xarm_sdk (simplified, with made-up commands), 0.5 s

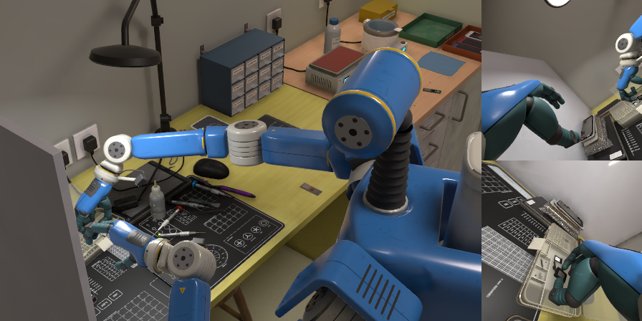R 753 -108 771, 1 3 -100, 51 86 3, 10, tips 17 28 105, 18 64 106, 6 43 71. L 571 121 960, 68 -9 -73, -72 10 -69, 63, tips 15 -8 124, 21 -86 126, 5 -85 125. Base. Camera 29 911 1848, 25 -77 -59, -95 -31 0
right.set_servo_cartesian([752.5, -108.2, 771.1, 178.1, -0.2, 149.6])
right.set_gripper_position(93)
right.move_thumb(17.1, 28.2, 105.0)
right.move_index(17.9, 63.8, 105.7)
right.move_middle(6.3, 43.5, 71.3)
left.set_servo_cartesian([571.4, 120.8, 960.0, -136.7, 0.3, -97.9])
left.set_gripper_position(554)
left.move_thumb(15.3, -7.9, 124.4)
left.move_index(20.7, -85.8, 125.5)
left.move_middle(4.5, -85.0, 125.1)
base.move(0.0, 0.0, 0.0)

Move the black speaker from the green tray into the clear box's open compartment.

right.set_servo_cartesian([746.3, -106.3, 821.7, 177.8, 0.1, 149.0])
right.set_gripper_position(130)
right.move_thumb(17.0, 25.9, 106.6)
right.move_index(17.3, 68.0, 108.0)
right.move_middle(6.2, 43.4, 74.4)
left.set_servo_cartesian([571.4, 121.0, 959.9, -136.6, 0.3, -97.9])
left.set_gripper_position(555)
left.move_thumb(15.2, -8.2, 124.4)
left.move_index(20.6, -85.7, 125.5)
base.move(0.0, 0.2, 0.0)
